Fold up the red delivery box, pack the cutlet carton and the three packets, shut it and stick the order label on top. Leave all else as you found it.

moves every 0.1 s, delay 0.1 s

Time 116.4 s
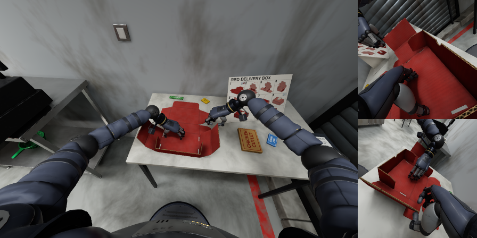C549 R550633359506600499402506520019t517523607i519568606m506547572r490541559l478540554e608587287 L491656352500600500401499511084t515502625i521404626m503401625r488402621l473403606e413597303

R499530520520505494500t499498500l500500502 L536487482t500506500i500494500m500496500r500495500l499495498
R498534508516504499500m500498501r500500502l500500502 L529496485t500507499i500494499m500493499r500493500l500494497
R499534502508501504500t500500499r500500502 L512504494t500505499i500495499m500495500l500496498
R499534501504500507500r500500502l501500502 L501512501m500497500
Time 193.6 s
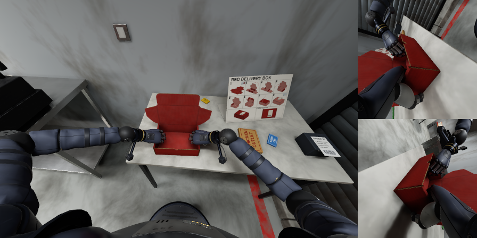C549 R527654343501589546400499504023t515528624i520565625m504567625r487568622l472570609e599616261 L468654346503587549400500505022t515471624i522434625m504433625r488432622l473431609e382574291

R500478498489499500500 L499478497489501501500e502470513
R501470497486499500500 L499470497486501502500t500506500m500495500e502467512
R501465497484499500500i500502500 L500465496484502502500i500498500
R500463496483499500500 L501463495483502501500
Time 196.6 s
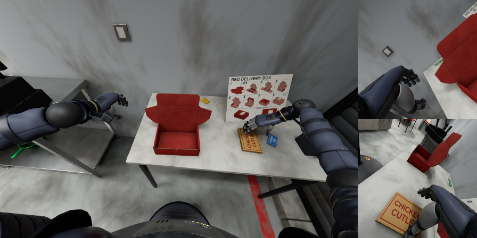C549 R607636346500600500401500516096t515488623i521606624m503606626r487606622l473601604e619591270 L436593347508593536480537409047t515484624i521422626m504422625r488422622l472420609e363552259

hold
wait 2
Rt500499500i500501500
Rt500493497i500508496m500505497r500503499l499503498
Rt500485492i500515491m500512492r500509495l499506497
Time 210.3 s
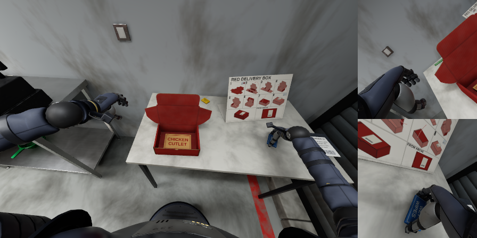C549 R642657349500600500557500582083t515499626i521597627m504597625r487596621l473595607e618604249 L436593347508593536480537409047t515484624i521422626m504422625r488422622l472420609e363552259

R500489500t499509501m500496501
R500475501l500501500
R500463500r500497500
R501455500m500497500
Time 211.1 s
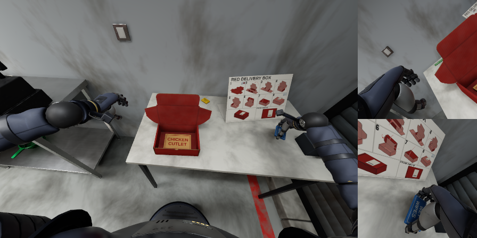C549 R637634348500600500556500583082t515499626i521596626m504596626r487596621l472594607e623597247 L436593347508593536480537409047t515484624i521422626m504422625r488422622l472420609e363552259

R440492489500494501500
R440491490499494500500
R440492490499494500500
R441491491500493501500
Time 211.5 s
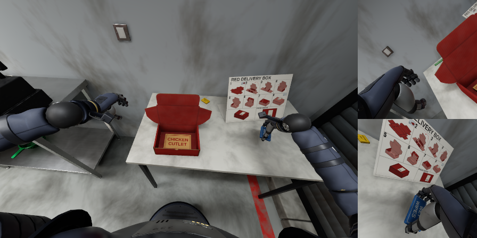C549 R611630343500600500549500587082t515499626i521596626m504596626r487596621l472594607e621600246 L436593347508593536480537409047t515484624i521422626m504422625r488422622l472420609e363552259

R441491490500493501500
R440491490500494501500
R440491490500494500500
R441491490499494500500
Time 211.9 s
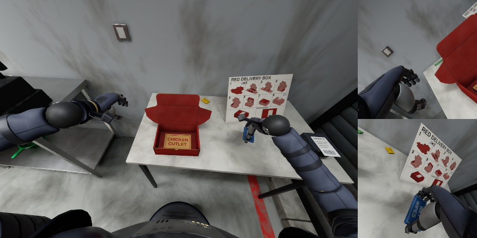C549 R585627339500600500540500592082t515499626i521596626m504596626r487596621l472594607e615606251 L436593347508593536480537409047t515484624i521422626m504422625r488422622l472420609e363552259

R441492491499494501500
R440498497500494501500e470512528
R440504502500494500500
R440506504500493500500
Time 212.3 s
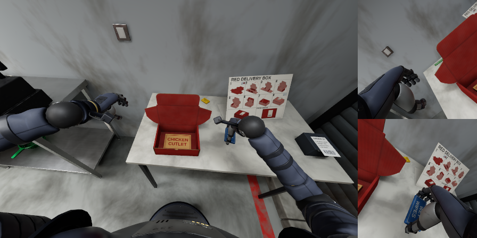C549 R558624336499600500532500595082t515499626i521596626m504596626r487596621l472594607e603612262 L436593347508593536480537409047t515484624i521422626m504422625r488422622l472420609e363552259

R440506505500493500500
R440506505500494500500
R440506504500494501500
R440506504500494501500e459502520
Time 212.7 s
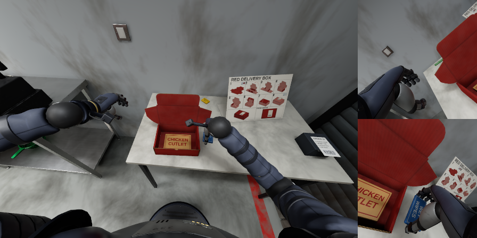C549 R532627338500600500522500598082t515499626i521596626m504596626r487596621l472594607e585617274 L436593347508593536480537409047t515484624i521422626m504422625r488422622l472420609e363552259

R440506505500494500500e459499520
R440506505500494500500e458498517
R440506504500494501500
R440506504500493501500r501496501
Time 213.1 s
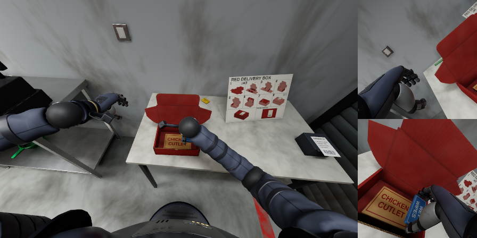C549 R505629340500600499513501599082t515499626i521596626m504596626r487596621l472594607e566617282 L436593347508593536480537409047t515484624i521422626m504422625r488422622l472420609e363552259

R444505504501494501500e466486517
R466503502e484487515
R491501501500499500500t498509501r501498500
hold
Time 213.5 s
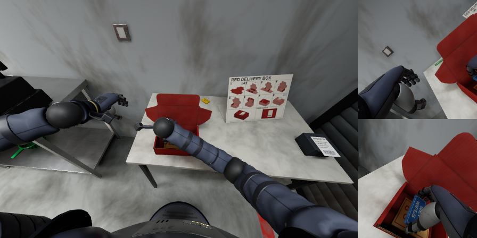C549 R483631342500600500506500600082t515499626i521596626m504596626r488595622l472594607e552613288 L436593347508593536480537409047t515484624i521422626m504422625r488422622l472420609e363552259

R502499500500500501500
R501502501r500497500
R500516505t500509501
R500530509
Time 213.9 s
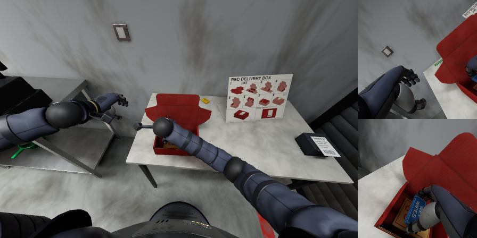C549 R483632342499600500505500600082t515499626i521596626m504596626r488596621l472594607e552613289 L436593347508593536480537409047t515484624i521422626m504422625r488422622l472420609e363552259

R501535507
R501532502
R501525499
R500517499
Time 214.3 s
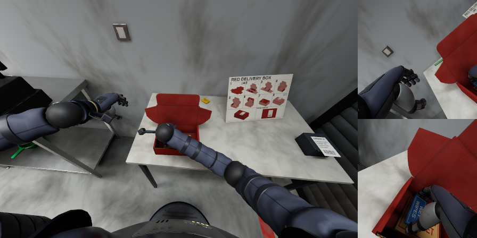C549 R483646344499600499505501600082t515499626i521596626m504596626r488596621l472594607e553616285 L436593347508593536480537409047t515484624i521422626m504422625r488422622l472420609e363552258

R500510500
hold
Ri500495501
R500500500
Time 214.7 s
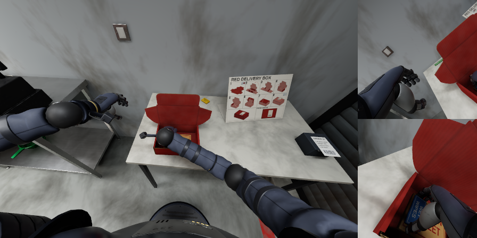C549 R483651344499600499505501600082t515499626i521596626m504596626r488596621l472594607e554617283 L436593347508593536480537409047t515484624i521422626m504422625r488422622l472420609e363552259

hold
hold
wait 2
R501499500
hold
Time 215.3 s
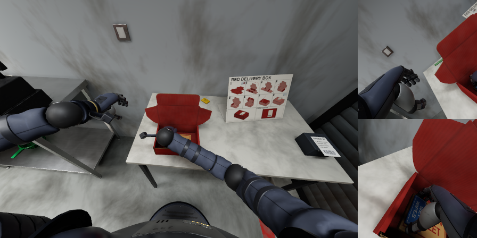C549 R483651344499600499505501600082t515499626i521595626m504596626r488596621l472594607e553617283 L436593347508593536480537409047t515484624i521422626m504422625r488422622l472420609e363552259

R501499500
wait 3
Rt500505500i500498500m500499500r500498500
Rt499500500i500499500m500499500r500500501
Rt500499500i500502500m500502500r500502500l500501499
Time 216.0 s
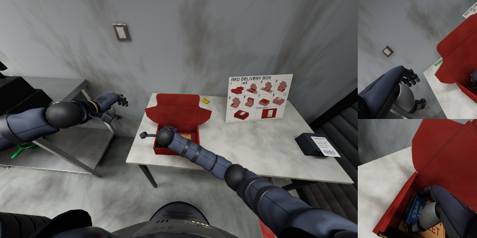C549 R483651344499600499505501600082t515499625i521595626m504596626r488595621l472594607e554617283 L436593347508593536480537409047t515484624i521422626m504422625r488422622l472420609e363552259

Rt500498500i500503500m500503500r500503500l500503499
Rt500497500i500504500m500505500r500504500l500504498
Rt500494499i500505499m500509500r500510500l500508496
Rt500494499i500505499l500507496
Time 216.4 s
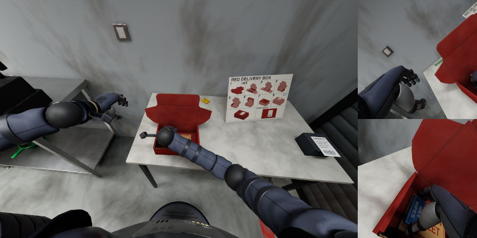C549 R483651344499600500505501600090t515495625i521600626m504600626r488600622l472597606e554617283 L436593347508593536480537409047t515484624i521422626m504422625r488422622l472420609e363552259

Rt500495499i500504499
Rt500496499i500503499
Rl500501500
Rl500501500
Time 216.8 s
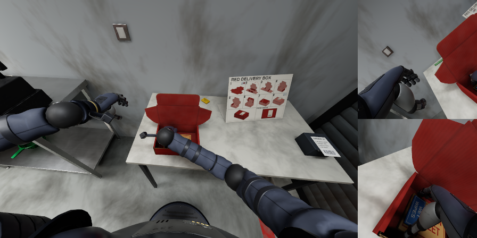C549 R483651344499600500505501600096t515489623i521605625m504606626r487607622l472604602e554617283 L436593347508593536480537409047t515484624i521422626m504422625r488422622l472420609e363552259

R500499500
R500493500
R500482500e501494508
R500470500
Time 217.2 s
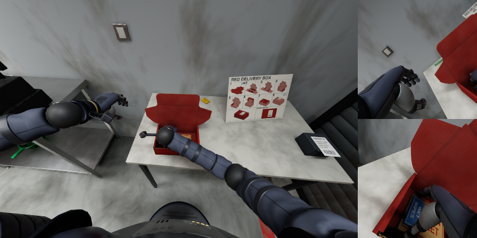C549 R483648344499600499505501600096t515488623i521605624m504606626r488607622l472604602e554617284 L436593347508593536480537409047t515484624i521422626m504422625r488422622l472420609e363552259

R500461500
R500463497
R500475491
R511480490502499500500t500507501i500492501m500492500r500491500l500494503
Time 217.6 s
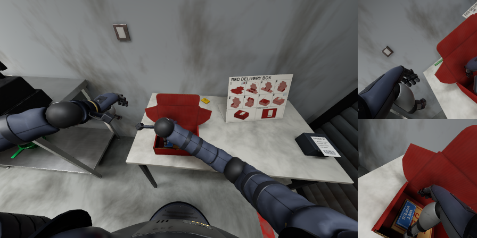C549 R483633343499600500505500600096t515488623i521605624m504606626r488607622l472604602e553613288 L436593347508593536480537409047t515484624i521422626m504422625r488422622l472420609e363552259

R532477494505498500500t500511501i500488501m500488500r500488500l500491505
R547473498506497500500t500511501i500488501m500489500r500489500l500493504e543497500
R551471499507497500500t500512500i500490500m500489500r500489500l500497501e547495499
R551471499507497500500t500504501i500499500m500499500r500494500l500495502e546494496
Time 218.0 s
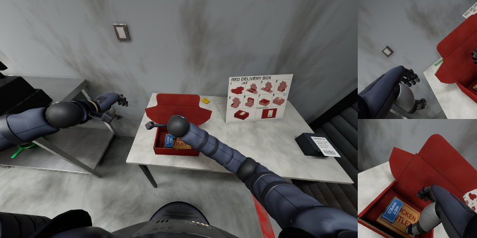C549 R498622341499600508502492600079t515499624i521592626m504594626r488595622l472596606e563613288 L436593347508593536480537409047t515484624i521422626m504422625r488422622l472420609e363552259

R550471499507498500500t500508501i500497500m500499500r500495500l500494502e545493493
R549470499507498500500t500501500i500501500m500500499e545490490
R549471499507497500500t500505500i500498500m500497500
R550472499507497500500t501508500i500496500m500496500
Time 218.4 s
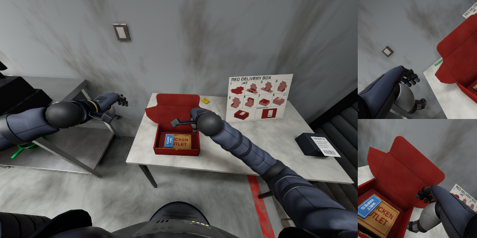C549 R520609341498598519498481598069t515506625i521590626m504591625r488588622l473586610e584610285 L436593347508593536480537409047t515484624i521422626m504422625r488422622l472420609e363552259

R550472499508498500500t500500499i500499499
R550471499508498500500t500500499l499504499
R550471499507497500500t500495500i500501500m500499500
R538477499505498500500
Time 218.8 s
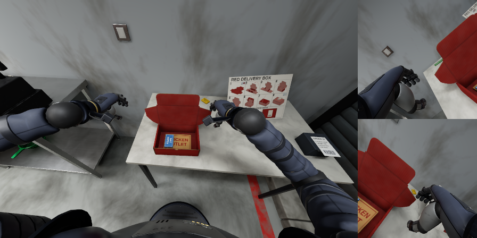C549 R542597341497595530494470595065t515509624i521588625m504588625r488588622l473588610e604604276 L436593347508593536480537409047t515484624i521422626m504422625r488422622l472420609e363552259

R517489500t500498500i500499500
R503498500501500500500i500499500
R499501501
hold
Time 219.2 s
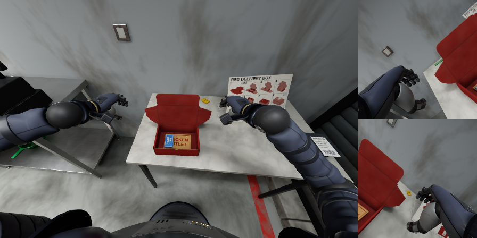C549 R549592341496594534493466594066t515506625i521587625m504588625r488588622l472590609e613599269 L436593347508593536480537409047t515484624i521422626m504422625r488422622l472420609e363552259

hold
hold
B501500500
B507500499
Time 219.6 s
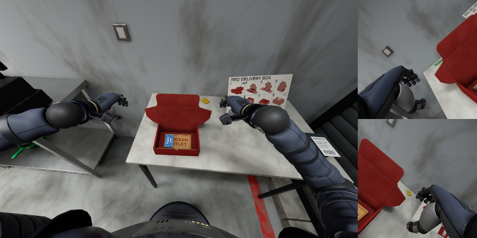C549 R549592341496594534493466594066t515506624i521587625m504588625r488588622l472590609e612599269 L436593347508593536480537409047t515484624i521422626m504422625r488422622l472420609e363552259

B520500497
B534500495
B546500493
B554499492
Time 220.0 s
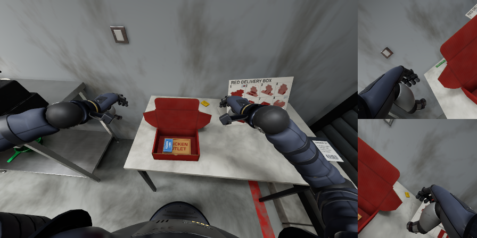C549 R549592341497594534493465594066t515506624i521587625m504588625r488588622l472590609e613599268 L436593347508593537480537409047t515484624i521422626m504422625r488422622l472420609e363552257

B558499491
B559499492
B556500494
B550500494
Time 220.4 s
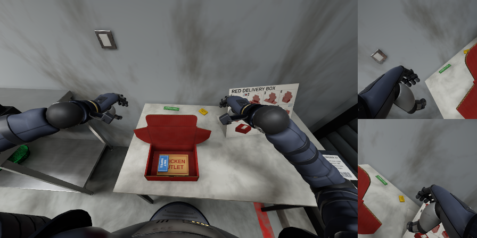C549 R549592341496594534493466594066t515506624i521587625m504588625r488588622l472590609e612599266 L436593347508593536480537409047t515484624i521422626m504422625r488422622l472420609e362552255

B541500494
B529500495
B514500498
hold
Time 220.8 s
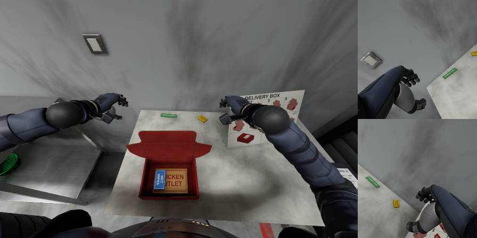C549 R549593341496594533493466594066t515506624i521587625m504588625r488588622l472590609e612599267 L436594347508593535480536409047t515484624i521422626m504422625r488422622l472420609e363552256

hold
hold
hold
hold
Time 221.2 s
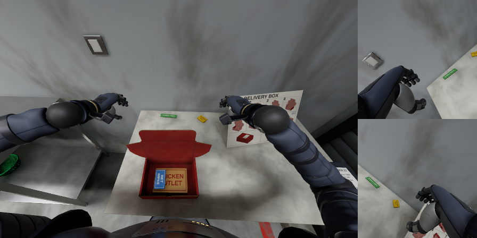C549 R549592341496594534493466594066t515506624i521587625m504588625r488588622l472590609e613599270 L436593347508593536480537409047t515484624i521422626m504422625r488422622l472420609e363552259

hold
hold
hold
hold
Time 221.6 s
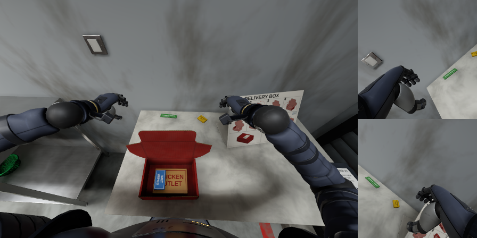C549 R549592341496594534493466594066t515506624i521587625m504588625r488588622l472590609e613599270 L436593347508593536480537409047t515484624i521422626m504422625r488422622l472420609e363552259

R499502504499501500500t500501500i500499500m500499500
R492508517497509501500t500504500i500498500r500499500l500499500
R484514531494517503500t500508500i500496500m500498500 L502501504499500500500t500498500i500501500r500501500l500501500
R479517539493520503500t499500500i499500500m500499500r500499500 L513506523496499501500t500499500m500501500
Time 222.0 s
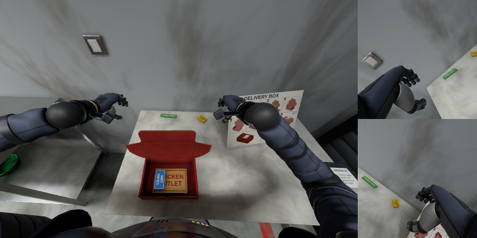C549 R547595346498595531502469595063t515508624i521586625m504587625r488588622l473589609e608601273 L436593347508593536480537409047t515484624i521422626m504422625r488422622l472420609e362552259

R479518540492521502500t500498500i500501500 L526511543493498501500
R482520541492521502500t500496500 L535513552491498501500
R486521539493520503500 L537512553490498502500e537497567
R493526534494518502500 L535510551491498502500
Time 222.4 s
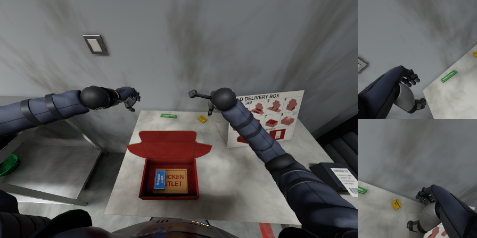C549 R539603363502598519533482593063t515508624i521586625m504586625r488587622l473589609e588603289 L448598365506597525482526405045t515483624i521423626m504423625r488422622l472421609e371553280

R500531530495516502500 L534510550492498502500
R503534529496515502500e481498508 L534512551492497502500
R504535531496514502500 L534513551491497502500
R505536532495514502500 L533518547492498501500
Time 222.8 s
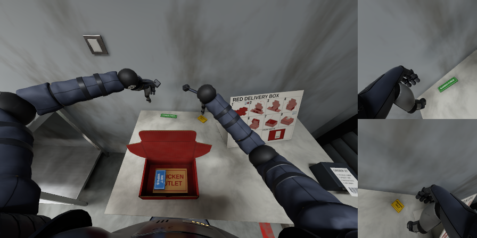C549 R538617377502599510555490583064t515508624i521586625m504586625r488587622l473589609e576602296 L463604387502599511485511402045t515483624i521423626m504423625r488422622l472421609e392552305

R505536530495515502500 L530525538494498501500
R504534530496515502500 L525539521496499501500e542515519
R503531528496514502500 L522551506498499501500e529521509
R502519517498508501500 L520558500499499500500e526528506
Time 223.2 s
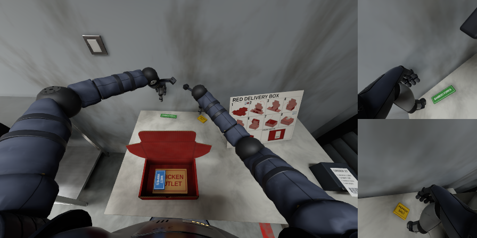C549 R540633390501600501572499569064t515508624i521586625m504586625r488587622l473589609e563598301 L476618400500600501487501401045t515483624i521423626m504423625r488422622l472421609e414557318

L519555499499499500500e526529504
L512532499e516517502
R502500499 L505510499
R501500499500501500500
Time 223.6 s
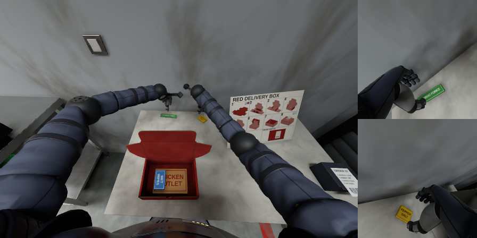C549 R540636392500600500575500566064t515508624i521586625m504586625r488587622l473589609e558595304 L482636399500600500488500401045t515483624i521423626m504423625r488422622l472421609e424567319

hold
hold
hold
hold
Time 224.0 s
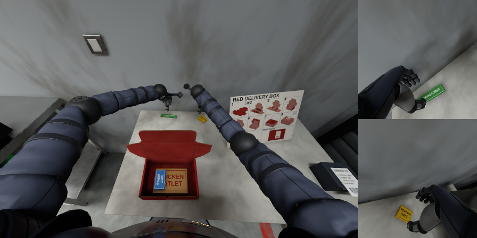C549 R540636393500600500576500565064t515508624i521586625m504586625r488587622l473589609e558595304 L483636399500600500488500401045t515483624i521423626m504423625r488422622l472421609e424567320

L500499499
hold
L499499500
L500499500
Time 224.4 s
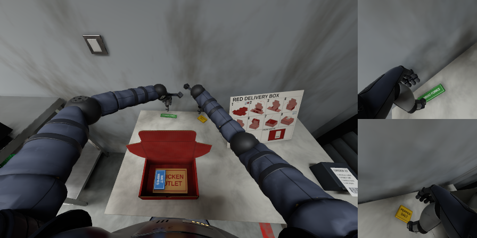C549 R540636393500600500576500565064t515508624i521586625m504586625r488587622l473589609e558595304 L483636399500600500488500401045t515483624i521423626m504423625r488422622l472421609e424567320

R500500500
hold
R499509500500499500500t500499500i500502500m500501500r500501500l500501500 L501509500t500502500i500498500m500498500r500498500l500498500
R499526501500497500500 L502526500
R499537501i500501500 L502538499
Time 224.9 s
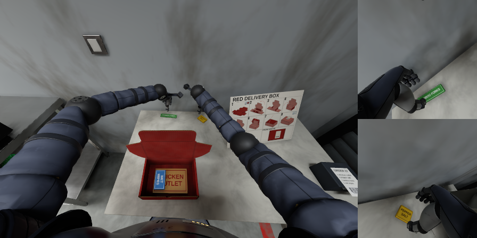C549 R540637393500600500576500565064t515507624i521586625m504586625r488587622l472589609e558595304 L483637400500600500488500401046t515483624i521423626m504423625r488422622l472420609e424567320

R499537501t500499500 L502538500500501500500
R499531500 L500531500
R500522499e497500500 L500522499
R500514499t500508500i500492500m500492500r500492500l500492500e500497501 L500514499t500491500i500509500m500508500r500508500l500510500
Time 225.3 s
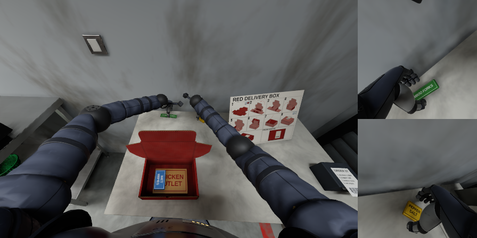C549 R540653393500600500574500567066t515507624i521588625m504587625r488588622l472590609e554597302 L483652399500600500487500401049t515485624i521421626m504421625r488421622l472419609e429576318

R501507500t500512500i500488500m500488500r500488500l500489500e501497502 L500507500t500488500i500512500m500512500r500512500l500513500
R500503500t500511500i500488500m500488500r500488500l500489500 L500503500t500488500i500513500m500512500r500512500l500513500
Rt500509500i500495500m500495500r500495500l500497500 Lt500491500i500506500m500505500r500505500l500505500
Rt500503500i500495500m500495500r500495500l500495500 Lt500502500i500501500m500501500r500506500l500505500
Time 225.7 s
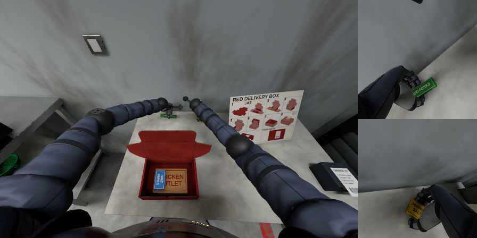C549 R540657393500600500574500567045t515516625i521577625m504576626r488577622l473579609e554597303 L483657399500600500487500401028t515475624i521432626m504432625r488431622l472431609e431579318

Rt500500499i500498500m500499500r500494500l500494500 Lt501497499i500503499r500505500
Rt500505499i500496499m500497499 Lt501492498i500506498m500503499
Rt501512498i500495499r500499499 Lt501487497i500507498r500502499
R500500500t501513498m500497499r500499499 Lt501493498i500504499m500501499
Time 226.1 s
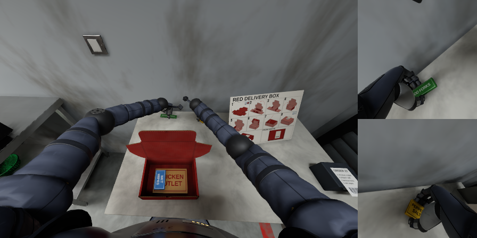C549 R540657393500600500574500567043t515516624i521574625m504574626r488572622l473573609e554597303 L483657399500600500487500401026t515475624i521434625m504433625r488436622l472436609e431579318

Rt500514498i500493499m500496499l500498500 Lt500495499i500502500
Rm500495499r500499500l500497500 Lr500501500
L500501500i500503499r500499500
Lt500493499i500505499m500502500l500502500
hold
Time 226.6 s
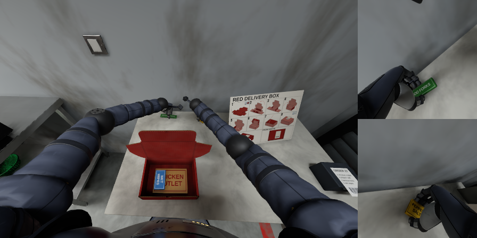C549 R540657393500600500574500567041t515518624i521573625m504573625r487573622l473569609e554597303 L483657399500600500487500401026t515474624i521434625m504433625r487436621l472436609e431579318

hold
hold
R500494500 L500495500t500492498
R500487500 L500488500t500491498i499506499m500502500e496490503
R500475500 L500474500t501489497i499507498m500504499r500501500l500501500
